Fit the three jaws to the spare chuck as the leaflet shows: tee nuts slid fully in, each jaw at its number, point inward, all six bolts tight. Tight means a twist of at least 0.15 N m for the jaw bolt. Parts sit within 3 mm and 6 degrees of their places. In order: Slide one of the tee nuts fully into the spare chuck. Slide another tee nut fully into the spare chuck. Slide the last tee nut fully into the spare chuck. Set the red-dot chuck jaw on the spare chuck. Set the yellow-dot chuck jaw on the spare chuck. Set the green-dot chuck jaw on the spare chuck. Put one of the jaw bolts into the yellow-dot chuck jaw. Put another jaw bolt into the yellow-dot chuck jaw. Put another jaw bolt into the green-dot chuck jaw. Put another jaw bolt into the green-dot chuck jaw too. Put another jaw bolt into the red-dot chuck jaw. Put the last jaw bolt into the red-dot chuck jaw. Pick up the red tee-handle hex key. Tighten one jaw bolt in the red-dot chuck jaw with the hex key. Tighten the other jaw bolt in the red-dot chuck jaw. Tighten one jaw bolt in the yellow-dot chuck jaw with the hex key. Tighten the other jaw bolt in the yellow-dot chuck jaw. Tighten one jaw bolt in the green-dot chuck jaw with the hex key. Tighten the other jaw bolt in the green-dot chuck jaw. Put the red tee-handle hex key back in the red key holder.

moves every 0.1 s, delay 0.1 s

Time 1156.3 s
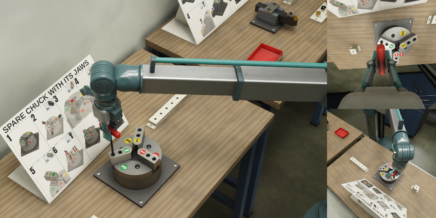C546 R456793506500600500561500579013e481739508

R500502500500524500500
R500501500500548500500
R500501500500566500500
R500501500500574500500
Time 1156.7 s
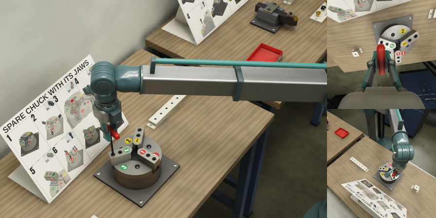C546 R456794506500600500583500555013e481739508

R500501500500576500500
R500501500500576500500
R500501500500576500500
R500502500500577500500
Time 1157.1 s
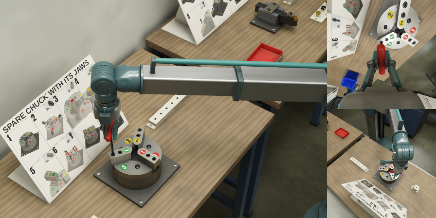C546 R456794506500600500596500471013e481739508

R500502500500577500500
R500502500500577500500
R500502500500577500500
R500502500500577500500
